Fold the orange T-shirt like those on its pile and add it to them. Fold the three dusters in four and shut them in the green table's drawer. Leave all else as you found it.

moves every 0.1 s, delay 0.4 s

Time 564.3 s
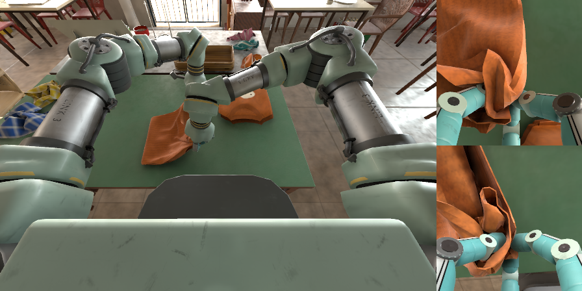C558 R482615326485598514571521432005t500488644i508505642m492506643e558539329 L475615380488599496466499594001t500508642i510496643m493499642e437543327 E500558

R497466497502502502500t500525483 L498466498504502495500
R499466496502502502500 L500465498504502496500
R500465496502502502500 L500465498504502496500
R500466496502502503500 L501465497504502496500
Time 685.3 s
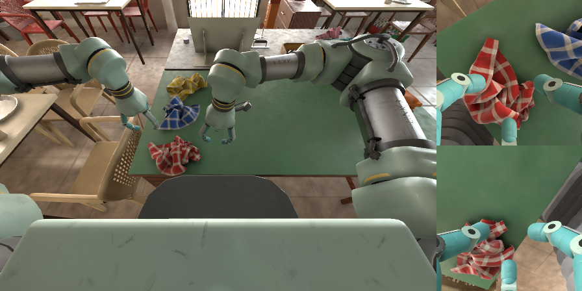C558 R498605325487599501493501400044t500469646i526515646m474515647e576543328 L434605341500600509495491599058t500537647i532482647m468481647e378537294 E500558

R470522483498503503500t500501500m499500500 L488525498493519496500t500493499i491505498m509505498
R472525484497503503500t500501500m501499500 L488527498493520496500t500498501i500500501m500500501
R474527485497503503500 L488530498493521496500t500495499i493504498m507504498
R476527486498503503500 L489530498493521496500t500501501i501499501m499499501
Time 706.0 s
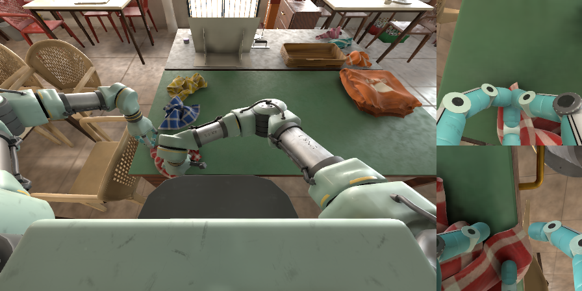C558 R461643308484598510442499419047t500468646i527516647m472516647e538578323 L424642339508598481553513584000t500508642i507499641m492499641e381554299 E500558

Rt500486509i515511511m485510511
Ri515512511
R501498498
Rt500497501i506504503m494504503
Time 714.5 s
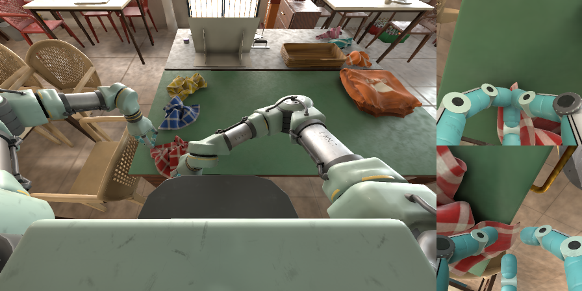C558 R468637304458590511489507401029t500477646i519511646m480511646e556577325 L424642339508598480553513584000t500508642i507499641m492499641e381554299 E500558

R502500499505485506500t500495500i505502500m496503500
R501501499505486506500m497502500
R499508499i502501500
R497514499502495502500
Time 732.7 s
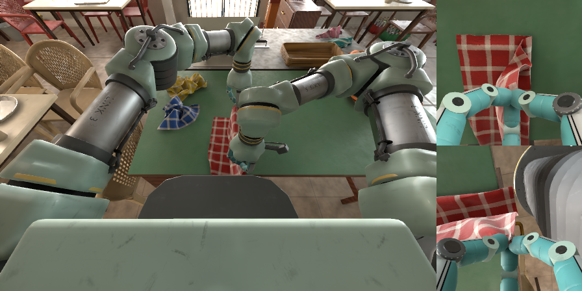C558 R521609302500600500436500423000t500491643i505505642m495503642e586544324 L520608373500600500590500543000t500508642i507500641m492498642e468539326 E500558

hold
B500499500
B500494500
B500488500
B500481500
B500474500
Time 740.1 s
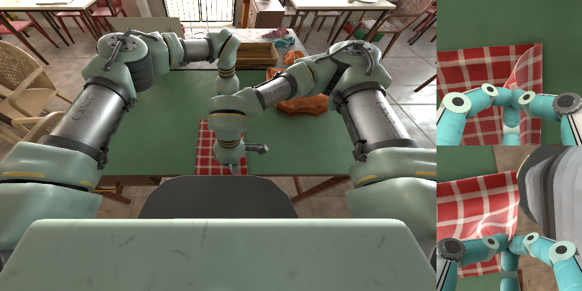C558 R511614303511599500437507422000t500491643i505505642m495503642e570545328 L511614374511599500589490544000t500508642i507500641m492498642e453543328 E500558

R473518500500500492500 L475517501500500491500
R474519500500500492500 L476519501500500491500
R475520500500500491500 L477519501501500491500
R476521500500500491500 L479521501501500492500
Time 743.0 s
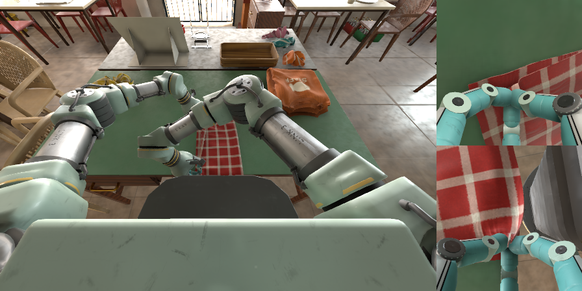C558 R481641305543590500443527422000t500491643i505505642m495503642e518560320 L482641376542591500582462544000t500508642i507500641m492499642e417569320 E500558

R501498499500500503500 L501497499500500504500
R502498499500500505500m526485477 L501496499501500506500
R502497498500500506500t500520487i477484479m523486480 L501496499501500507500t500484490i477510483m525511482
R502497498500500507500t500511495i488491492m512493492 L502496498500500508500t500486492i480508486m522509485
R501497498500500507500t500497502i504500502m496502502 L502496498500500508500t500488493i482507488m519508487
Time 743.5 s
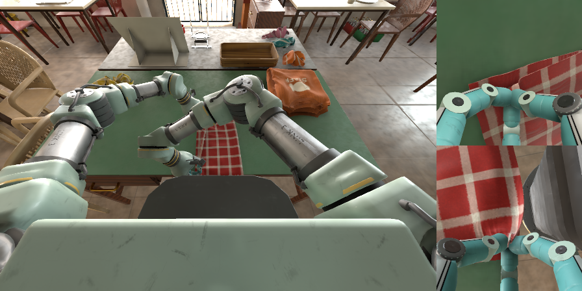C558 R481641305542591501443527422000t500491643i505505642m495503642e518560320 L482641376542591500582462544000t500508642i507500641m492499642e417569320 E500558

R501496499500500507500t500492503i510504504m490506504 L501496498500500509500t500496498i492501496m510502495
R501496499500500507500t500488503i515506504m486508505 L500496498500500509500t500509503i506493504m496494503
R501495500500500507500t500490502 L500497498500500509500t500513504i511490505m491491504
R500495499500500507500t500493500i508504501m493504501 L500496498500500508500t500516504i514488505m488490504
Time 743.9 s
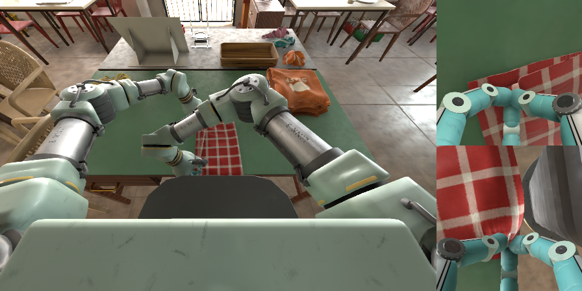C558 R481641305536593500441523422000t500490644i505505643m494503642e522560322 L481641375535594500584469544000t500508643i507500641m492498642e418566321 E500558

R499494499500500508500t500498500i503502500 L497496498500500508500t500509502i510492503
R498493499500500508500t500498500i502501500m498501500 L493496498500500509500i506497501
R496490499500500509500m498501500 L487497499500500509500i502499500m498499500
R495488498500500509500t500497500i502501500m497502500 L483497499500500509500t500501500i501500500m498499500
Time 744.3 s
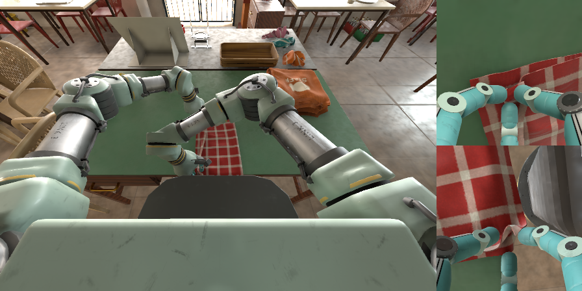C558 R480640305528596500440518422026t500478647i518510647m482510647e526561324 L481640375526597500587477543015t500517646i513493645m487493645e422563323 E500558

R495485498500500509500i502501500m498501500 L479497498500500509500m499500500
R496484499500499509500t500498500i502502500m498501500 L480496498500499509500t500502500i501499500m498499500
R499484499500498508500 L483494498500498507500
R503484499500497507500t500498500i502501500m498501500 L488492497500497506500t500502500i502499500m498499500
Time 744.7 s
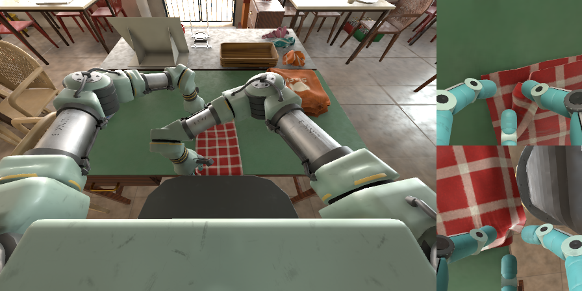C558 R479638305519598500438512422031t500476647i521512647m479512647e531561325 L478640375516599500589485544031t500524647i521488647m480488646e424560324 E500558

R507484499500496506500 L490489496500496505500
R511483499500495506500t500498500i502501500m498501500 L492486494500496504500t500502500i502499500
R515483499500494505500 L492484493500496504500
R516484499500495505500t500499500 L494483492500496503500m499499500
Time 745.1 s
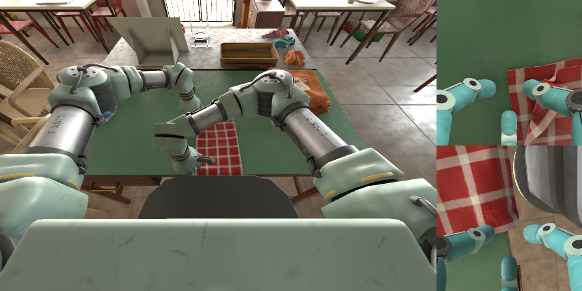C558 R477633304510600500438506421036t500474647i523513647m477513647e535560326 L471639375507600500589493545035t500525647i522487647m478487646e423557324 E500558

R515486499500496504500 L496484493500496503500t500501500
R512489499500497503500 L499488494
hold
hold
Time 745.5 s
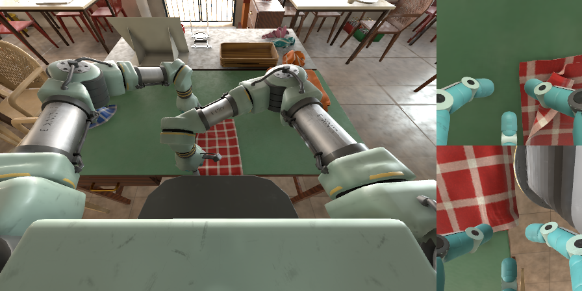C558 R480628304504600500443502418040t500472647i524514647m476514647e542558328 L468635374503600500587497549038t500527647i524486647m477486647e421553324 E500558

L500498499
hold
hold
R508499499500497501500t500499500i501501500m499501500
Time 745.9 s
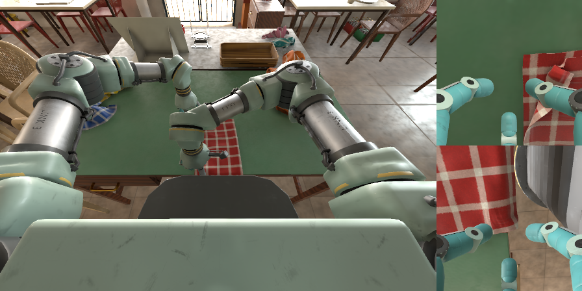C558 R484625304500600500445501416041t500471647i525514647m475514647e548556329 L467632372501600500586499551039t500528647i524486647m476486647e420550324 E500558

R517499499500493502500t500497500i503502500m497502500
R529499499501487503500
R539499500501483504500t500497500i503501500m497502500
R545499500501481504500t500497500i502501500m498501500
R547499500501480504500t500497500i503501500m497502500
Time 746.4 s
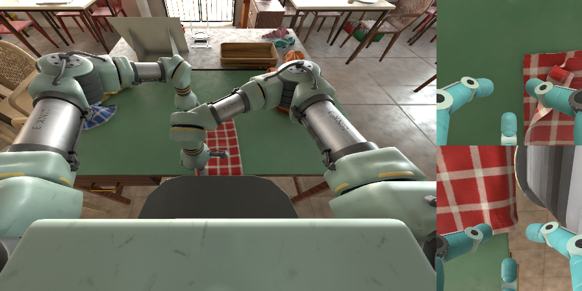C558 R485625304500600500447500415042t500471647i525515647m475514647e548555329 L467631372501600500586499551039t500528647i524486647m476486647e420550324 E500558

R547498500502479505500t500497500
R547498500502479505500t500497500i503502500m497502500
R547499500502479505500t500497500
R546499499501480504500t500497500i503502500m497501500
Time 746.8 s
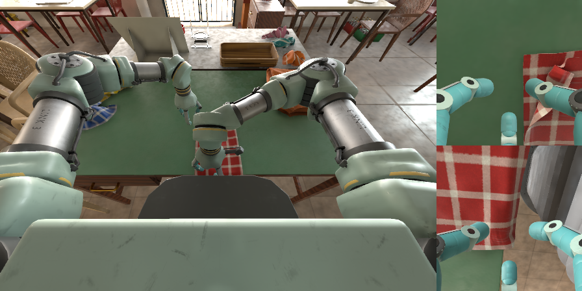C558 R496625305495600501463499407049t500467647i528516647m472516647e561554329 L467631372501600500586499551039t500528647i524486647m476486647e420550324 E500558

R539499499501483503500
R531499499501486503500
R519499499
hold
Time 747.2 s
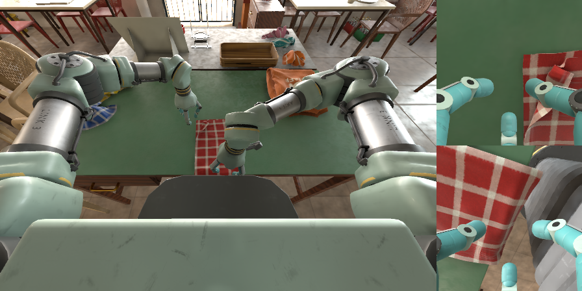C558 R511625306489599501486500401056t500463647i531518647m469518647e580552326 L467631372501600500586499551039t500528647i524486647m476486647e420550324 E500558

hold
hold
hold
hold
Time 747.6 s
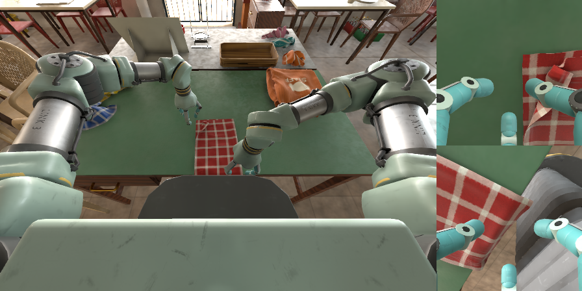C558 R521625306486599500501500400060t500462647i533519647m467519647e594550321 L467631372501600500586499551039t500528647i524486647m476486647e419550324 E500558

hold
R499499499
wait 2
L506497492498499503500t500501500i501499500m499500500
L512496486496498507500t500502500i503499500m498499500
L521495477493497512500
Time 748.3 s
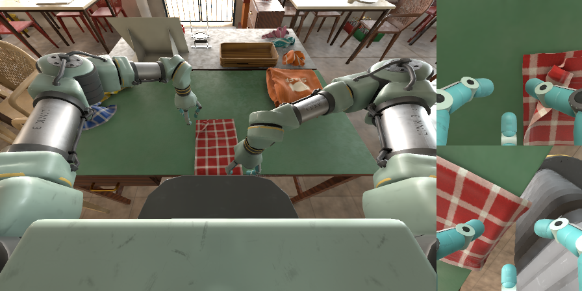C558 R521625306486599500501500400060t500462647i533519647m467519647e595550321 L467631372501600500586499551039t500528647i524486647m476486647e419550324 E500558

L526495472491496515500t500503500i503498500m497498500
L528496471489496517500
L526497474488495518500t500503500i502498500m497499500
L522500480489496516500
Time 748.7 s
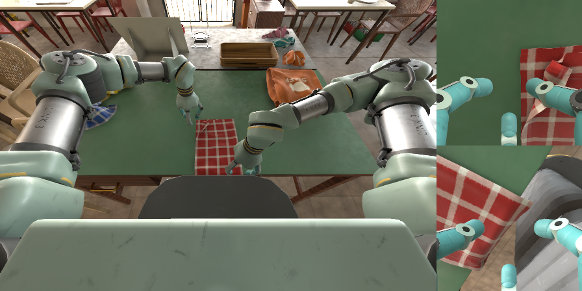C558 R521625306486599500501500400060t500462647i533519647m467519647e595550321 L469631370496600497585504552042t500529647i525485647m475485647e422549324 E500558

L518503486492496513500i501500500
L513513490495498508500
L509521493
L503521496
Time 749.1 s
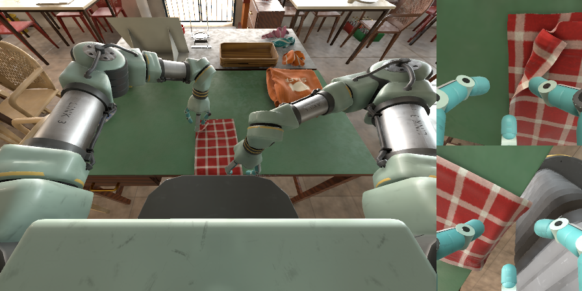C558 R521625306486599500501500400060t500462647i533519647m467519647e595550321 L477630361478596485580526554048t500532647i528484647m472484647e436547328 E500558

L498514499
L491506502500500500500
L486502504
L482500507
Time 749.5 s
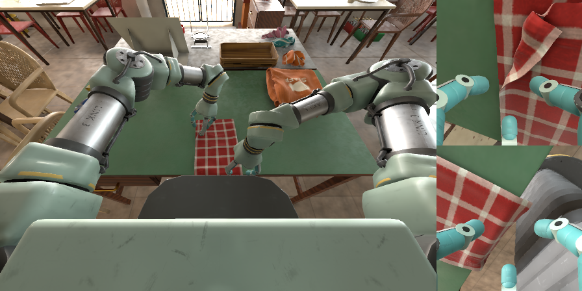C558 R521625306486599500501500400060t500462647i533519647m467519647e595550321 L481635358470593478575537554050t500533647i528484647m471484647e449550328 E500558

L481499508
L483499510
L485498511
L487498512
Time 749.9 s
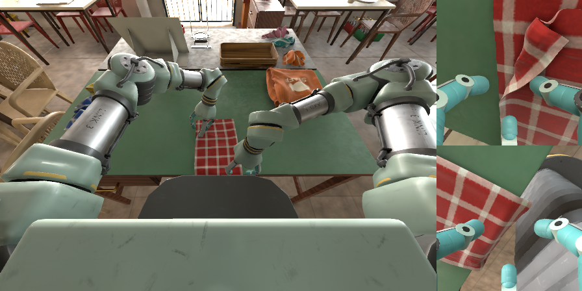C558 R521625306486599500501500400060t500462647i533519647m467519647e595550321 L479638359470593478575537554050t500533647i528484647m471484647e449553328 E500558

L488498513
L488499513
L488499512
L486499511
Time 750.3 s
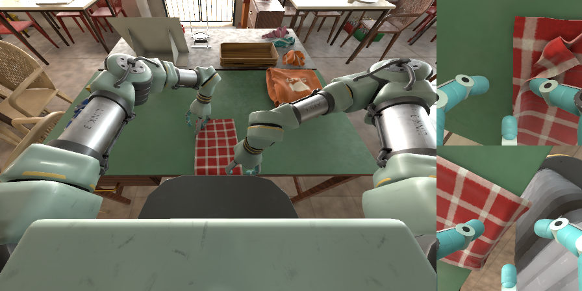C558 R521625306486599500501500400060t500462647i533519647m467519647e595550321 L473638363470593478575537554050t500533647i528484647m471484647e447553328 E500558

L485499510
L484498509
L483498508
L484496505
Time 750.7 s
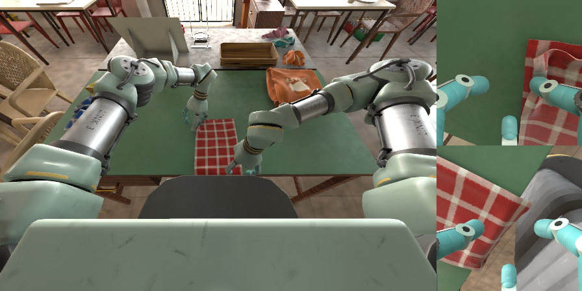C558 R521625306486599500501500400060t500462647i533519647m467519647e595550321 L469638367470593478575537554050t500533647i528484647m471484647e448554328 E500558

L484494501
L485487496
L485480491
L487477489
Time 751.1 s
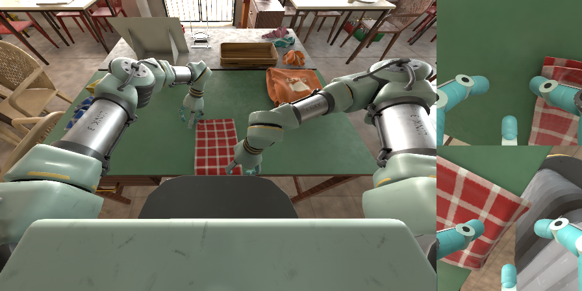C558 R521625306486599500501500400060t500462647i533519647m467519647e595550321 L465638371470593478575537554050t500533647i528484647m471484647e448555328 E500558

L490479489
L494485492
L497492495
hold
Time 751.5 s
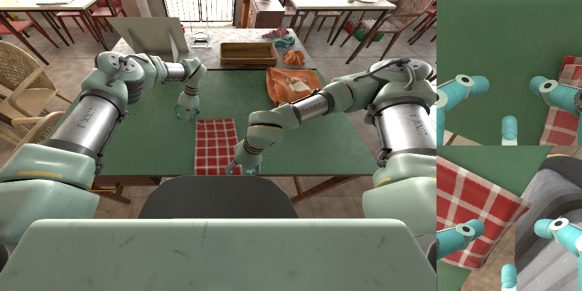C558 R521625306486599500501500400060t500462647i533519647m467519647e595550321 L460634370470593478575537554050t500533647i528484647m471484647e443552328 E500558

hold
hold
hold
hold
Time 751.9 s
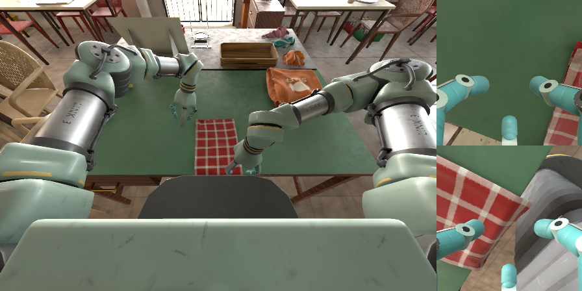C558 R521625306486599500501500400060t500462647i533519647m467519647e595550321 L458630368470593478575537554050t500533647i528484647m471484647e438547328 E500558

L499498498
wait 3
R500499499500498501500 L501499492501498498500
R501500499501497502500t500499500m500501500 L503499484502495494500t500502500i502499500m499499500
R502500499501495504500 L505499473504492490500
R502501499502494505500i501501500m499501500 L507499464505489486500t500502500i502498500m498498500
R503502499502494506500e516502491 L509499457506487484500
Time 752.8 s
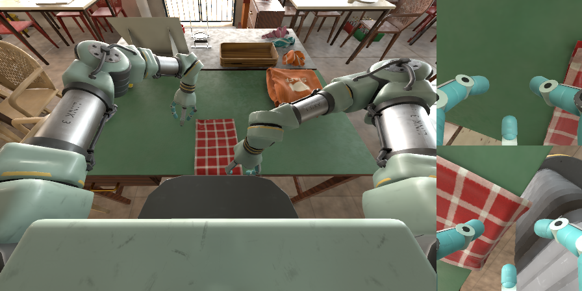C558 R521625306486599500501500400060t500462647i533519647m467519647e595550321 L458629368470593478575537554050t500533647i528484647m471484647e437546328 E500558

R503503499503493507500t500499500 L510499454506486483500t500502500i502499500m498499500
R503504500503493507500 L511499453506486483500
R504505500503493507500i501500500m499500500 L512499453505486482500t500503500i502499500m498499500
R504506499502493507500 L512499453505486482500
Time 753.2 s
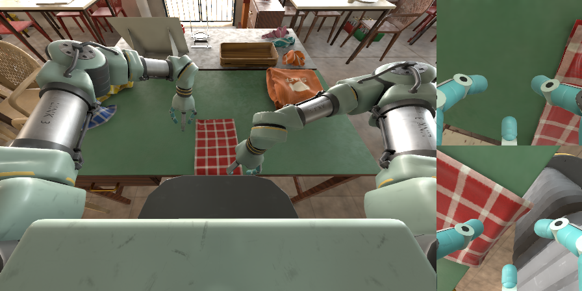C558 R521626306482598500507502400061t500461647i533519647m467520647e598551320 L460630360482596480574526562054t500535647i530482647m470482647e427545326 E500558

R504506499502493507500t500499500 L512500452505486482500t500502500i502499500m498499500
R504506499502493507500m499501500 L512500452506486483500
R504506499503493507500t500498500i501501500m498501500 L512501451506486483500t500502500i502499500m498499500
R504507499503492507500t500499500 L512502450505487482500m498499500
